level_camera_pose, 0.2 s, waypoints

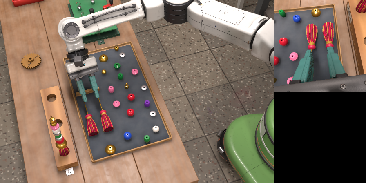R -156 1018 679, 25 73 -64, -92 -3 -40, 30. Base. Camera 1095, 0 83 56, 100 0 0
R461755420525573436408497460030 B500500500

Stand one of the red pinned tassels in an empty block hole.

R458757417523571433405500468030
